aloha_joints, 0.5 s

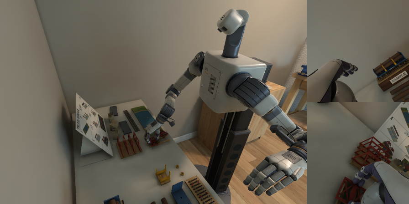R joints 25 27 -65 114 3 -77 57, 431 -33 36, 1 0 -100, 97 22 1, 38, tips 14 18 124, 24 70 126, 6 72 125, -10 42 56, -22 42 51. L joints -49 6 89 142 94 -56 -25, 210 499 328, 56 14 -82, -79 -21 -58, 96, tips 15 12 123, 21 -106 124, 4 -106 125, -13 -107 122, -28 -104 102. Torso joints 780. Base. Camera 568 729 778, -16 -85 -51, -98 18 1
[-0.857, 0.096, 1.553, 2.484, 1.633, -0.982, -0.437, 1.00, 0.015, 0.012, 0.123, 0.021, -0.106, 0.124, 0.004, -0.106, 0.125, -0.013, -0.107, 0.122, -0.028, -0.104, 0.102, 0.431, 0.477, -1.143, 1.988, 0.050, -1.344, 1.003, 0.39, 0.014, 0.018, 0.124, 0.024, 0.070, 0.126, 0.006, 0.072, 0.125, -0.010, 0.042, 0.056, -0.022, 0.042, 0.051, 0.780, 0.000, 0.000, 0.000]

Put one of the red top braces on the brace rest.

[-0.857, 0.097, 1.552, 2.483, 1.633, -0.982, -0.437, 1.00, 0.015, 0.012, 0.123, 0.021, -0.106, 0.124, 0.004, -0.106, 0.125, -0.013, -0.107, 0.122, -0.028, -0.104, 0.102, 0.418, 0.480, -1.140, 1.974, 0.042, -1.318, 1.015, 0.24, 0.016, 0.033, 0.122, 0.023, 0.063, 0.124, 0.006, 0.067, 0.123, -0.010, 0.042, 0.056, -0.022, 0.042, 0.051, 0.780, 0.000, 0.000, 0.000]
